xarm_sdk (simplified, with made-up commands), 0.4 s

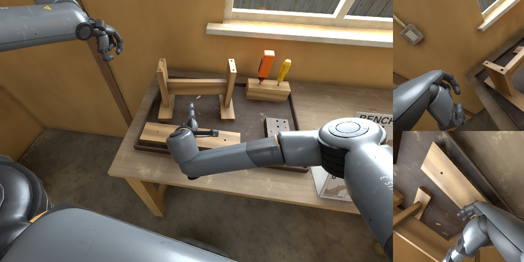R 540 168 957, 96 28 0, 0 -1 -100, 92, tips 17 -8 123, 29 101 124, 6 101 124, -17 101 121. L 593 464 1116, 2 0 -100, -99 -12 -2, 9, tips 17 -29 107, 26 -64 109, 6 -44 75, -13 -40 67. Base. Camera 114 22 1464, 58 17 -80, 29 -96 0
right.set_servo_cartesian([539.9, 167.6, 956.5, -90.0, -0.5, -73.8])
right.set_gripper_position(815)
right.move_thumb(16.6, -7.8, 123.4)
right.move_index(28.6, 101.0, 124.5)
right.move_middle(5.6, 100.6, 124.1)
right.move_ring(-17.4, 101.1, 121.4)
left.set_servo_cartesian([593.2, 463.9, 1116.0, -179.1, 0.1, -83.1])
left.set_gripper_position(79)
left.move_thumb(17.2, -28.6, 107.3)
left.move_index(25.5, -64.0, 109.3)
left.move_middle(5.6, -44.0, 74.9)
left.move_ring(-13.1, -40.4, 66.5)
base.move(0.0, 0.0, 0.0)

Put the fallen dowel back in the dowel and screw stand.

right.set_servo_cartesian([545.0, 167.4, 953.6, -90.3, -0.4, -73.8])
right.set_gripper_position(814)
right.move_thumb(16.6, -7.3, 123.2)
right.move_index(28.6, 100.5, 124.6)
right.move_middle(5.6, 101.2, 124.1)
right.move_ring(-17.4, 101.2, 121.3)
left.set_servo_cartesian([599.0, 463.8, 1112.6, -179.4, 0.1, -83.1])
left.set_gripper_position(78)
left.move_thumb(17.0, -27.9, 107.5)
left.move_index(25.7, -64.3, 109.4)
left.move_middle(5.6, -44.0, 75.0)
left.move_ring(-13.2, -40.4, 66.6)
base.move(74.5, 0.0, 0.0)
